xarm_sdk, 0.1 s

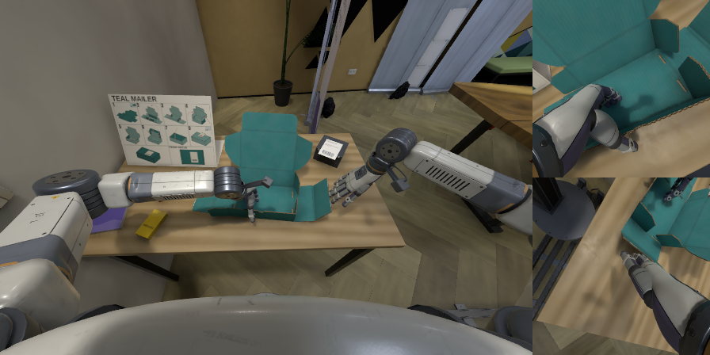R 443 -332 881, -6 -51 -86, 11 85 -52, 34, tips 56 104 75, 27 143 97, 5 162 91, -18 145 97, -40 123 85. L 436 45 815, -31 -19 -93, -95 5 31, 87, tips 15 4 125, 21 -98 125, 4 -98 125, -12 -98 122, -27 -98 106. Base. Head 0 52. Camera 121 0 1400, 62 0 -79, 0 -100 0
right.set_servo_cartesian([442.5, -331.6, 881.2, -148.9, 0.2, 172.5])
right.set_gripper_position(297)
right.move_thumb(55.6, 103.8, 74.7)
right.move_index(26.9, 143.1, 96.7)
right.move_middle(4.7, 161.7, 90.6)
right.move_ring(-17.6, 145.1, 97.3)
right.move_little(-40.1, 123.0, 84.9)
left.set_servo_cartesian([435.8, 44.9, 815.4, 161.5, -11.1, -89.3])
left.set_gripper_position(771)
left.move_thumb(14.6, 3.7, 124.6)
left.move_index(21.1, -98.5, 125.2)
left.move_middle(4.2, -98.5, 125.3)
left.move_ring(-12.4, -98.5, 121.9)
left.move_little(-27.4, -97.6, 105.8)
base.move(0.0, 0.0, 0.0)
head.move(0.0, 52.0)

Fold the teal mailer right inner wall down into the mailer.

right.set_servo_cartesian([444.4, -333.7, 888.7, -149.0, -0.1, 172.6])
right.set_gripper_position(311)
right.move_thumb(55.4, 103.5, 74.9)
right.move_index(26.8, 143.9, 96.7)
right.move_middle(4.7, 166.3, 81.1)
right.move_ring(-17.4, 144.4, 97.7)
right.move_little(-40.3, 122.5, 85.2)
left.set_servo_cartesian([428.9, 46.5, 798.4, 157.6, -11.1, -88.7])
left.set_gripper_position(813)
left.move_thumb(15.6, 3.7, 124.7)
left.move_index(21.0, -98.4, 125.2)
left.move_middle(1.9, -108.9, 126.6)
left.move_ring(-12.1, -99.4, 121.4)
left.move_little(-27.6, -99.2, 105.6)
base.move(0.0, -0.1, 0.0)
